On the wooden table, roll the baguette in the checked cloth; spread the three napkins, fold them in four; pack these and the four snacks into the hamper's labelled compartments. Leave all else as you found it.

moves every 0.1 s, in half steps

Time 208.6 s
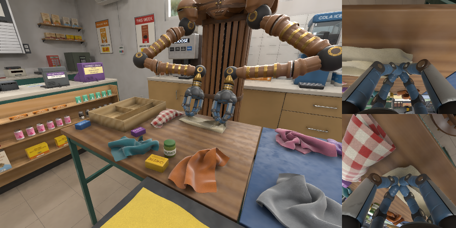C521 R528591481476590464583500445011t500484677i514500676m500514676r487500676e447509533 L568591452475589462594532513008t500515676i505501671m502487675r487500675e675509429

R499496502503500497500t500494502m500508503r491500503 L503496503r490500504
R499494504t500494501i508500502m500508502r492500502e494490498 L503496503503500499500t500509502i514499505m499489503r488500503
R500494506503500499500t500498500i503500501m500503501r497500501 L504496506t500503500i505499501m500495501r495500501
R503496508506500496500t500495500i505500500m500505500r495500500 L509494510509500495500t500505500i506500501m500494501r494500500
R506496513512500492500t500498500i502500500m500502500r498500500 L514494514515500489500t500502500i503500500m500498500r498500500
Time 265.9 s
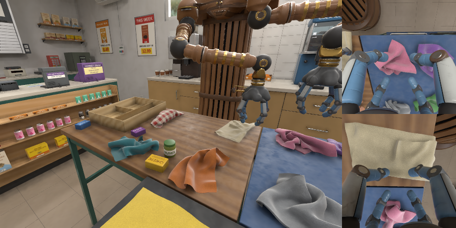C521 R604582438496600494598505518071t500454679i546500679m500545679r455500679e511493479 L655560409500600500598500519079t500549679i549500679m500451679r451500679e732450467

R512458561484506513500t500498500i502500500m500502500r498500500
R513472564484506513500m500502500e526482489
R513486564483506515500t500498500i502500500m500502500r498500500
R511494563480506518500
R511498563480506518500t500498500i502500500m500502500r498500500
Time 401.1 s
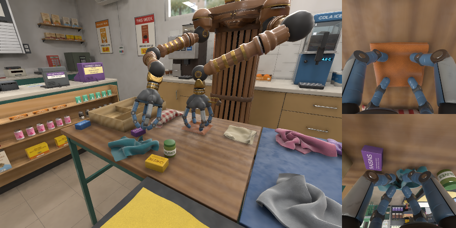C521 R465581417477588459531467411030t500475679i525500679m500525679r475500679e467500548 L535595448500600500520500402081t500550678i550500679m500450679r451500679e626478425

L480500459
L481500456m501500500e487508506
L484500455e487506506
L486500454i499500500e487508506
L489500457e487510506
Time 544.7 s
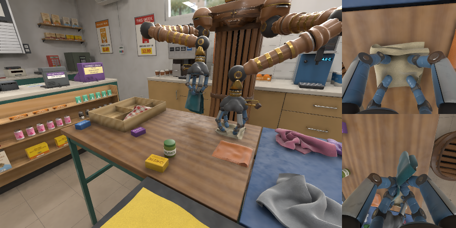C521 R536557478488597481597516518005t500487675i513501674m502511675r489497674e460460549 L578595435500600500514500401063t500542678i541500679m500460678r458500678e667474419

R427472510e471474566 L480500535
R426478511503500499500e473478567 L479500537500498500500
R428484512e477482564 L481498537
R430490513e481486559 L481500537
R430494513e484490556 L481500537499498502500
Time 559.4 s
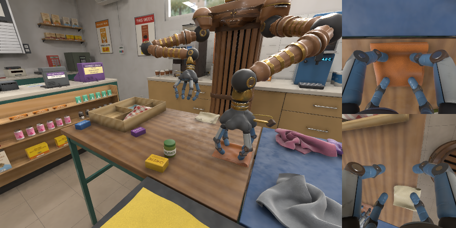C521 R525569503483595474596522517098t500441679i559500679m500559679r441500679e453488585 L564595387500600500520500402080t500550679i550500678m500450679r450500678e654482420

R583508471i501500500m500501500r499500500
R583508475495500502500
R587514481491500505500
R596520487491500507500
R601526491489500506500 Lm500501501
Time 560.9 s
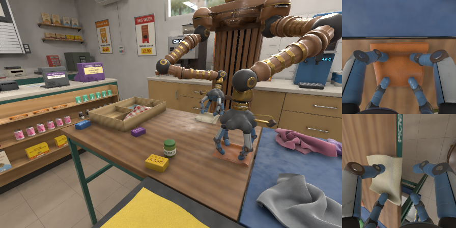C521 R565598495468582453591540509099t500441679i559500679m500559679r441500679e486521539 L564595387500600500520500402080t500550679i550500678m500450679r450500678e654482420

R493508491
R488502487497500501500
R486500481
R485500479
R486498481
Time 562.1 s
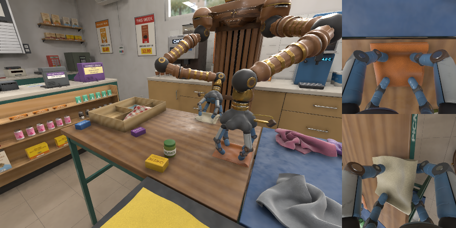C521 R560599488468582452591541509099t500441679i559500679m500559679r441500679e483518539 L564595387500600500520500402081t500550679i550500678m500450679r450500678e654482420

R497500503 Lt500499500
hold
R499500504 Lm499500500
Lt500501500
hold
Rt500502500i498500500m500498500r502500500
R499496502503500499500t500505499i494500499m500494499r506500499
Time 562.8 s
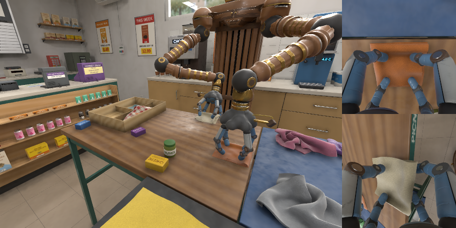C521 R559599488468582452591541509098t500441679i559500679m500559679r441500679e483518540 L564595387500600500520500402081t500550679i550500678m500450679r450500678e654482420

R500494500506500496500t500503500i497500500m500497500r502500500
R498494499509500493500t500503499i497500499m500496499r503500499
R498492499512500492500t500505499i492500499m499491498r507500499 Lm501500500
R499492502514500493500m499492498
R499492502512500492500i495500499r505500499
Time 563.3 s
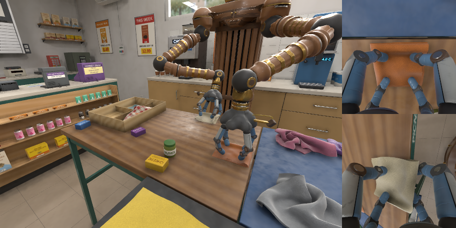C521 R559598488473587460593535512084t500448678i552500678m501552678r449500678e480515541 L564595387500600500520500402081t500550679i550500678m500450679r450500678e654482420

R500492500512500492500
R499492502512500492500t500504499i495499499m499494499r504500499e486482503
R499492502512500492500t500505499r504500499e488484504 Lm500500501
R499492502512500492500t500505499i494500499m500494499r506500499
R501494503510500491500t500503500i497500500m500496500r503500500
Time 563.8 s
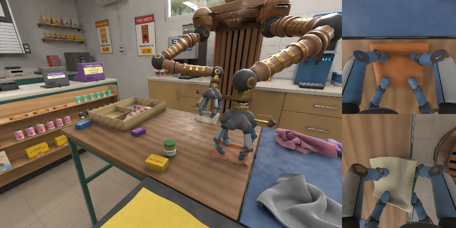C521 R560596488480593470595526516072t500454677i546500677m500546677r454500677e477512543 L564595387500600500520500402080t500550679i550500678m500450679r450500678e654482420

R501494503509500493500t500503500i496500500m500496500r504500500
R501494503509500493500t500503500i497500500m500496500r503500500
R501494503509500493500t500504499i495500499m500495499r505500499
R499496502508500497500t500500502i500500502m500500502r499500502
R499496502505500498500t500503502i497500502m500498502r502500502
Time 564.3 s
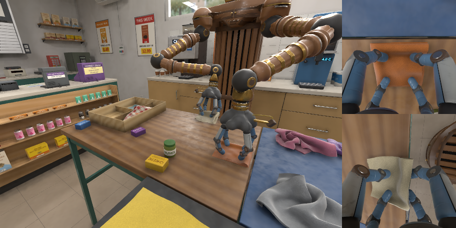C521 R560595488485597478597518517063t500458677i541500677m500540677r459500677e476511544 L564595387500600500520500402080t500550679i550500678m500450679r450500678e654482420

R501496503t500507502m500500502r506500502 Lm500499499
R501496503501500498500t500505501i494500501m500495501r510500501
R500496504t500505500i495500500r504500500
R500498504t500506500i495500500m500495500r505500500
R502498505i494500500m500494500r505500500
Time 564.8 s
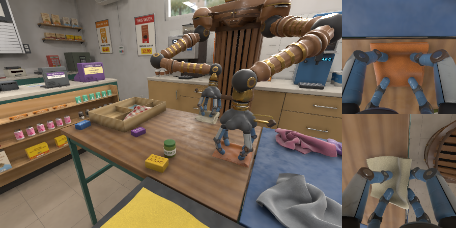C521 R560594489487597480597517518051t500466679i536500679m500536679r466500679e475511544 L564595387500600500520500402081t500550679i550500678m500450678r450500678e654482420

Rt500506500i495500500m500494500 Lm500500501
Rt500505500i494500500m500494500r505500500 Lr499499501
R501498503i494500500m500494500r504500500
Rt500504498i494500498m500494498r505500498
Rt500508496i489500495m500489495r511500495
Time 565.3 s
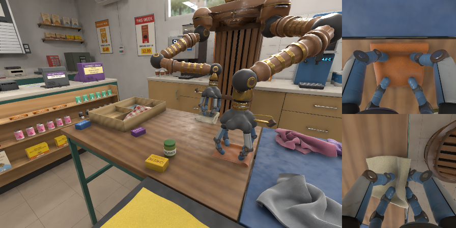C521 R560594489487597480597517518035t500473679i527500679m500528679r473500679e475511544 L564595387500600500520500402081t500550679i550500678m500450679r450500679e654482420

R500500504t500503500i497500500m500496500r503500500
Rt500502499i495500498m500495498r504500498 Lr499500500
Rt500506497i489500495m500490495r510500495
Rt500502501i499500501m500499501r501500501
R501498503t500499501i501500501m500501501r498500501 Lm500500499
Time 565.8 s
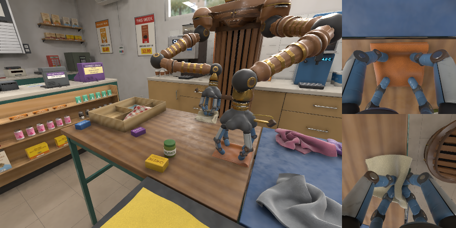C521 R560594489487597480597517518016t500481676i516500675m500517675r483500674e475511544 L564595387500600500520500402081t500550679i550500678m500450679r450500679e654482420

Rt500503499i496500498m500495498r504500498
Rt500511494i484500491m500483491r516500491
Rt500498502i503500503m500503503r496500503
Rt500496503i506500504m500506504r494500504
Rt500502499i497500499m499497499r503501499
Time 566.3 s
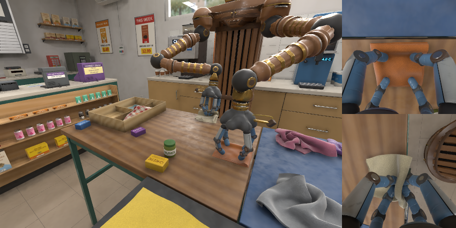C521 R561594489487597480597517518017t500480677i517500677m501518677r481500677e476511544 L564595387500600500520500402080t500550679i550500678m500450678r450500679e654482420

Rt500511494i485500491m499485491r515500492 Lm500500501
Rt500500501i502500502m500501502r498500502
R500500504i505499503m499505503r495501503
Rt500502499i496499498m499496498r504501498
Rt500510494i484499491m500485491r516501491
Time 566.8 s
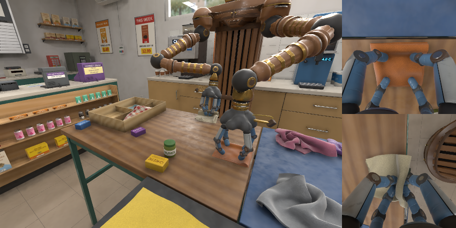C521 R561594490487597480597517518014t500482677i516500676m500516676r482500677e476511544 L564595387500600500520500402080t500550679i550500678m500450679r450500679e654482420

Rt500512493i482500490m500482490r518500490
Rm499486492
Ri487499492r514501492
R501500503
R502500505
hold
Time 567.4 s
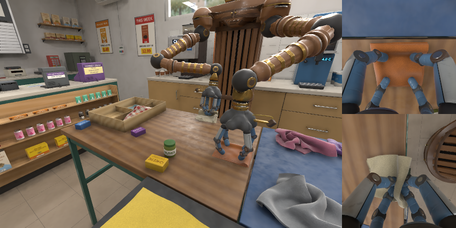C521 R561594490487597480597517518007t500485676i512501675m501511674r486499675e476511544 L564595387500600500520500402080t500550679i550500678m500450679r450500679e654482420

Lm500499500
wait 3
R499496502
R498490499
R497480497
R494472493
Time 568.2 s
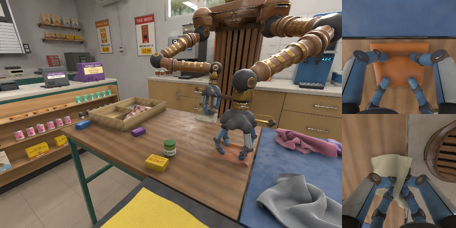C521 R560591489487597480597517518006t500485676i512501675m501511674r486498675e475510544 L564595387500600500520500402081t500550679i550500678m500450679r450500679e654482420

R493464491t500509495 Lr498500500
R492460488
R489456485
R486454486i487499492m499487492
R483452484
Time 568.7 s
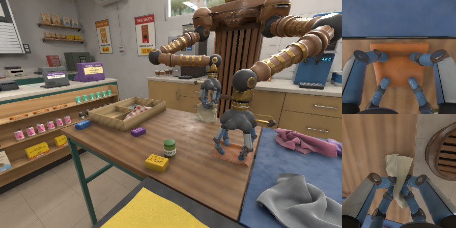C521 R557579485487597480597517518006t500485676i512501675m501511674r487498675e473504543 L564595387500600500520500402081t500550679i550500678m500450679r449500679e654482420

R481452482
R477452482 L500498506r500500501
R473452483 L499498513
R470454484 L497498523
R468458483e482462508 L497498533r500499500
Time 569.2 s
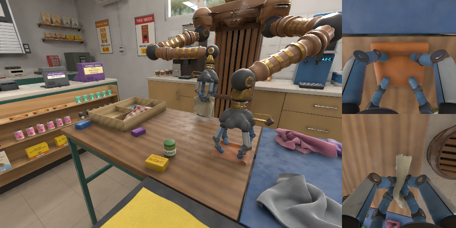C521 R550567480487597480597517518006t500485676i512501675m501511674r487498675e469496544 L563595390500600500520500402081t500550679i550500678m500450679r449500679e654481420

R463462485e479464515 L496500542
R454462490503500499500 L495500545
R445462493 L497498546
R437464496 L497498546
R431466500 L497500546e494498500
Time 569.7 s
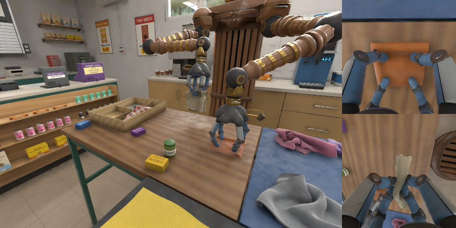C521 R535557477488597481597516518006t500485676i512501675m501511674r487498675e462487552 L562595402500600500520500402081t500550679i550500678m500450679r450500679e656481420

R428468503503500499500 L497500546
R427472505 L494498547
R425478504 L495498545
R427486505 L497498546r500500499
R431492507502500501500 L497500546
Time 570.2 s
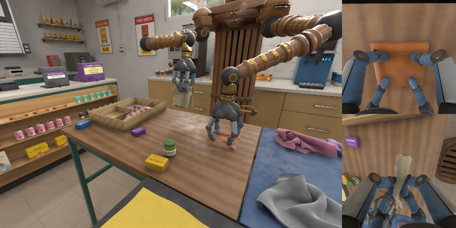C521 R514551478489598482597515518006t500485676i512501675m501511674r487498675e455481568 L561595414500600500520500402081t500550679i550500678m500450679r450500679e656480420

R430494508e485486548 L497500544e487500501
R428496508e486488550 L497498544
R425498511e488490551 L497498546r500500501
R424498513e491494550 L496500548
R421496514e491492550 L497498546
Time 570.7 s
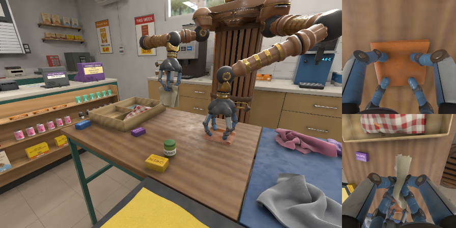C521 R493550481489598483597515519006t500485676i512501675m501511674r487498675e451478583 L560595427500600500520500402081t500550679i550500678m500450679r450500679e654479420

R421496514e492496551 L497498546
R421496514e495494545 L497500546
R420496515e496492542 L498500549
R420498515e497494540 L498500549
R420496515 L498500547
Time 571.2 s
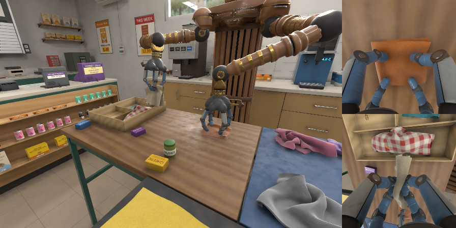C521 R470550485489598483597515519006t500485676i512501675m501511674r487498675e450475597 L559595439500600500520500402081t500550679i550500678m500450679r450500679e652479420

R422496516 L498500547
R424496517 L498500547
R426496518 L498500547
R431498517 L499500545
R433498516e500496515 L498500547
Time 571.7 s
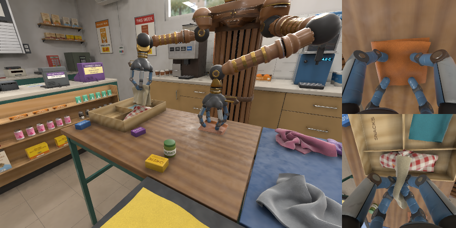C521 R449550490489598483597514519006t500485676i512501675m501511674r487498675e450475606 L558595452500600500520500402081t500550679i550500678m500450679r450500679e648481421

R435498517e500494515 L499500545r500500499
R438498516e501500509 L499500545
R440498515e500500504 L500500543
R440500515e500500504 L500500543
R439502517e501506503 L499498540r500500501
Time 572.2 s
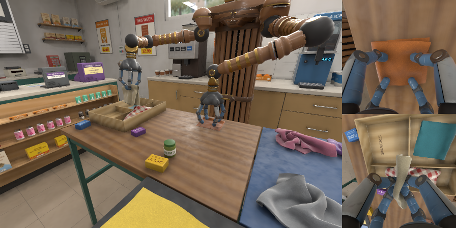C521 R431550494489598483597514519006t500485676i512501675m501511674r487498675e451474610 L557595464500600500520500402081t500550679i550500678m500450679r450500678e644483422

R441506517e501506503 L499498540
R444506516e501508498 L499500540
R449508514e501508498 L500500539
R456510513e501506498 L500500537
R463512511e500508494 L501500535
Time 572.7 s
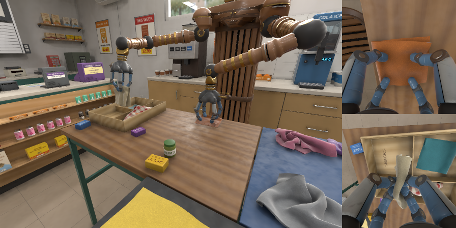C521 R416553498489598483597514519006t500485676i512501675m501511674r487498675e451476612 L556595475500600500520500402081t500550679i550500678m500450679r450500679e639485423

R470514511e500510494 L502500533
R478522511 L501500530
R484532509 L500500526
R487540506 L501500518e483498504
R491542505 L501500509e488496502
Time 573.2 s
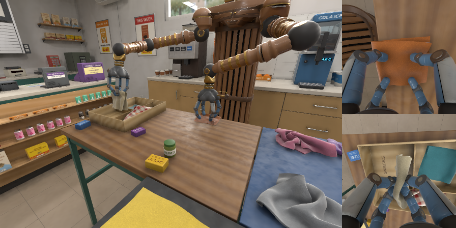C521 R409563501489598483597515519006t500485676i512501675m501511674r487498675e452480611 L556595481500600500520500402081t500550679i550500678m500450679r450500679e635487424

R499536508
R508530512
R515522521 Lr499499500
R520518530
R523518535
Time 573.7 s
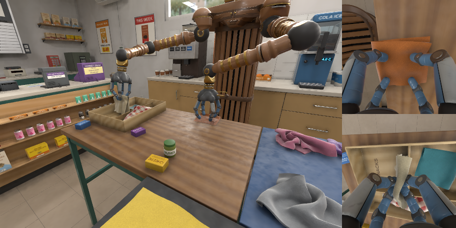C521 R412570506488598483597515518006t500485676i512501675m501511674r487498675e453485616 L556595482500600500520500402081t500550679i550500678m500450679r450500679e634486424

R523518533e507508526
R521518532e506506524
R520516530
R522516530
R521512532501500498500
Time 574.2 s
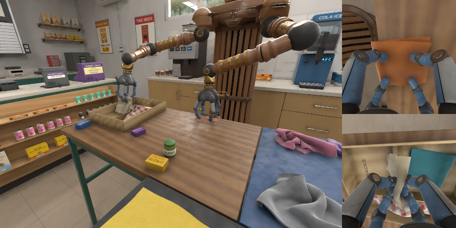C521 R418576515488598483597515518006t500485676i512501675m501511674r487498675e456488625 L556595481500600500520500402081t500550679i550500678m500450679r450500679e634486424

R521514532 Lr499500500
R520516530
R519516527501500498500
R519516527503500497500
R517518526
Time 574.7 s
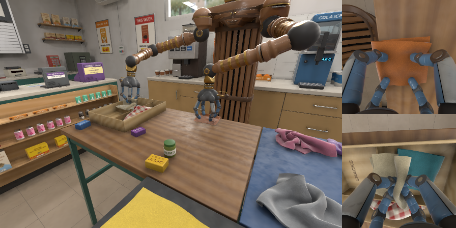C521 R422581523490598484597513519006t500485676i512501675m501511674r487498675e458490632 L556595482500600500520500402081t500550679i550500678m500450679r450500679e634486424

R517516526503500499500e506504513 Lr500501500
R517514526503500499500e504502510
R516512524503500499500e504502510 Lm499499501
R518514525503500497500
R516512524
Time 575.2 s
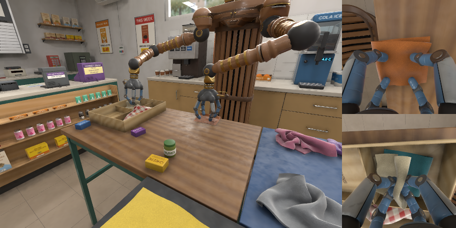C521 R427586530491599486598511519006t500485676i512502675m501511674r487498675e460491637 L556595482500600500520500402080t500550679i550500678m500450679r450500679e634486424

R516510524503500499500
R514510523503500499500 L504500501
R513508520503500499500 Lm500499500
R513506516503500499500
R511502511 L502500501
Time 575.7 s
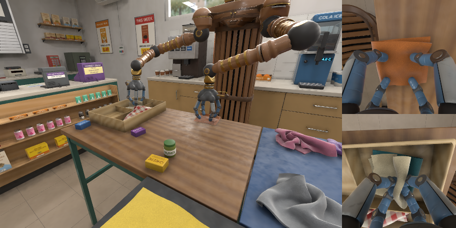C521 R430589535492599488598510519006t500485676i512502675m501511674r487498675e462492641 L556595482500600500520500402080t500550679i550500678m500450679r450500679e635486424

R506500507
Lr500499500
Lm500498500
R502498501
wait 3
R504496500 Lm501499501
hold
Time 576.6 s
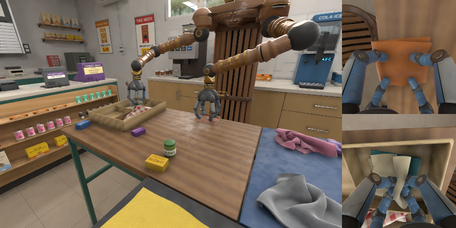C521 R430589535492599488598510519006t500485676i512502675m501511674r487498675e463493641 L556595482500600500520500402081t500550679i550500678m500450679r450500679e634486424

R504496500
hold
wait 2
L504500501m500499500
Rt500508496i488498493m499489493r512502493 L505500504500502500500
Rt500505498i493498496m499494496r507502496 L506500507500506500500
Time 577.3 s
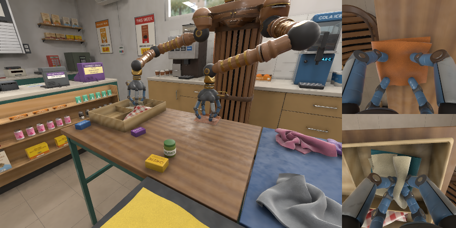C521 R431589535492599488598510519006t500485676i512501675m501511674r487498675e463492641 L556595482500600500519500402081t500550679i550500678m500450679r450500679e635486424

Rt500497501i503499501m499504501r498502501 L508498507500506500500
R501496498t500491503i511499504m499512505r490502504 L507490505
L504482501
R504496501t500491502i513499503m499513503r488501503 L501472496
Rt500497500i505499501m499505501r496501501 L502466490m500501500
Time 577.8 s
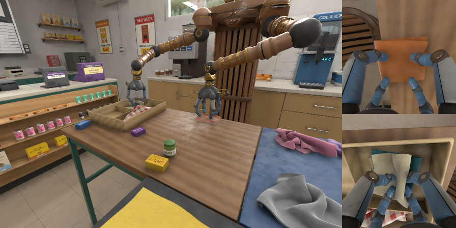C521 R431588535492599488598510519030t500475679i524500679m500525679r475500679e463492641 L557591482500600500517500401081t500550679i550500678m500449679r450500679e635484424

R503496503t500494500i507500500m500507500r494500500 L502458473
R505494504t500498500i502500500m500502500r498500500 L503454456500498500500
R507494505t500494500i506500500m500506500r493500500 L502456447
R507494505t500498500i503500500m500503500r497500500 L500458440500498500500e523464492
R506490507t500494500i507500500m500506500r493500500 L499462437e523462492
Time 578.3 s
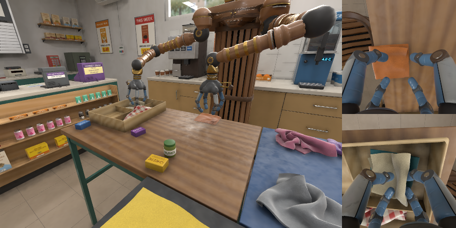C521 R431587536492599488598510519042t500469679i530500679m500531679r469500679e463492642 L556579468500600500518500402081t500550679i550500678m500450679r450500679e642475421

R506488507t500498500i503500500m500503500r497500500 L498464436
R506484507t500494500i506500500m500506500r494500500 L496466434
R506480507t500497500i503500500m500503500r497500500 L496466429500498500500
R508476507t500494500i506500500m500506500r494500500 L496468425
R508472507t500498500i503500500m500503500r497500500 L495470422e512480498
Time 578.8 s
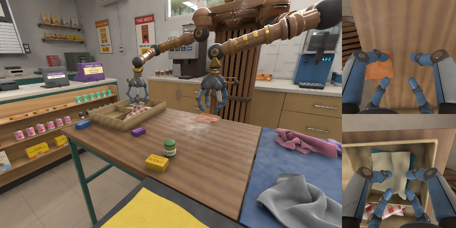C521 R433582538492599488598510519056t500462679i538500679m500537679r462500678e463490645 L554570449500600501519501402080t500550679i550500678m500450679r450500679e649468419

R506468507t500495500i505500500m500505500r495500500 L492470417e507478499
R506466507t500497500i503500500m500503500r497500500 L491472415e507484499
R509462504t500494500i506500500m500506500r494500500e496480500 L492478419498498499500e501492498
R511458500t500498500i503500500m500503500r497500500e494474498 L492480428e496494500
R512460498t500495500i505500500m500505500r495500500 L495486448e496498500
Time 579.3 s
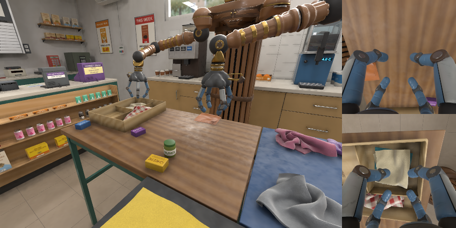C521 R434573539492599488598510519067t500457679i543500679m500543679r457500679e463484647 L551564427501600500520500402080t500550679i550500678m500450679r450500679e651464419

R512466498t500497500i503500500m500503500 L499494470e496502500
R510472497t500497500i503500500m500503500r497500500 L501496487e496500500
R507482499i502500500m500502500
R504492500t500499500 L502498501499500502500
hold
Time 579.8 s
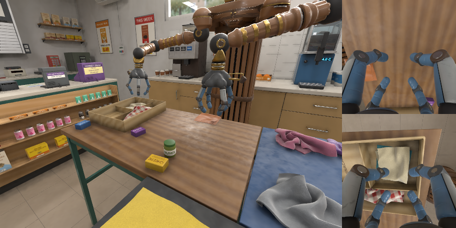C521 R435568538492599488598510519074t500453679i547500679m500547679r453500679e463481648 L551563424500600500519500402080t500550679i550500678m500450679r450500679e651463419

hold
hold
R501502498501500498500
R495508496503500499500
R489520491505500498500
R484530485506500496500
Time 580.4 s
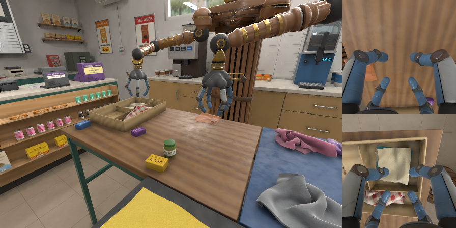C521 R434570537494599490598508519075t500453679i547500679m500547679r453500679e461482644 L551563424500600500519500402080t500550679i550500678m500450679r450500679e651464419

R483536483509500495500
R481538484510500496500m500501500r499500500
R484536485509500495500
R491534490509500495500
R496532494
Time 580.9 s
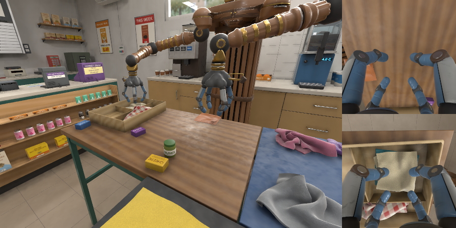C521 R429581533500600499598500520075t500453679i547500679m500548679r452500679e457486632 L551563424500600500519500402080t500550679i550500678m500450679r450500679e651463419

R499532497502500501500
R503530499e499516482
R503528499e498512484
R502524501
R502520501t500498500i502500500m500501500r499500500
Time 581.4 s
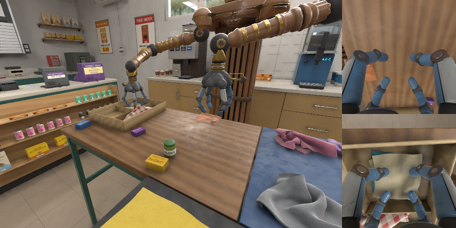C521 R429590533500600500598500520075t500453679i547500679m500548679r452500679e457490629 L551563424500600500519500402080t500550679i550500678m500450679r450500679e652464419

R502512501
R504506501t500497500i503500500m500502500r497500500
Rt500497500i505500500m500504500r496500500
R504498501m500504500r497500500
R505498504t500496500i509500501m500507500r496500500
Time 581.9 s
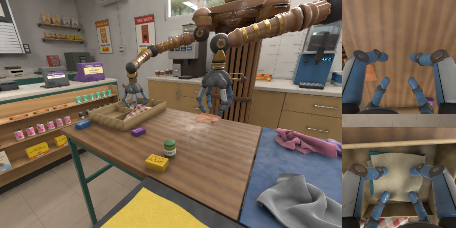C521 R429592533500600500598500520082t500449679i549500678m500550679r449500679e458491629 L551563424500600500520500402080t500550679i550500678m500450679r450500679e652464419

R506498507t500497500
Rt500496500i510499501m500508500r495500500
R505498504r497500500
R505498504t500497500i507499500m500506500r496500500
Ri505500500r496500500
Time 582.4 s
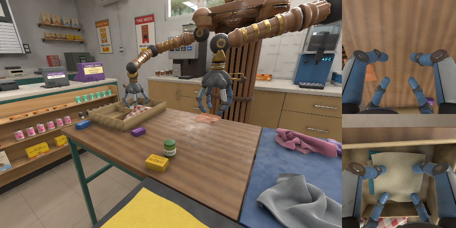C521 R429592534500600500598500520096t500444679i559499679m500559679r445500679e458492630 L551563424500600500519500402080t500550679i550500678m500450679r450500679e651464419

Ri503500500r498500500
Rm499501500
Rt500504499i497500499m500497499r504500499
R504498501t500508498i489500498m500489498r511500498
Rt500512497i483501497m500483497r517500496
Rr513500497
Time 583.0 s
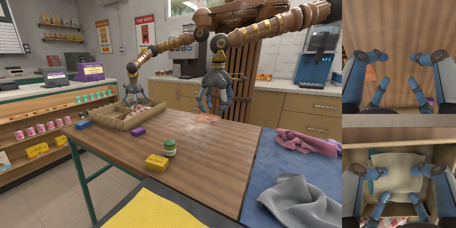C521 R430592534500600500598500520076t500453676i549500676m500548676r455500676e458492631 L551563424500600500519500402080t500550679i550500678m500450679r450500679e651464419

R502496501t500505500i493500500m500494500r506500500
R502494501t500489503i511500503m500511503r485500504
R502488501
hold
Rr495500500
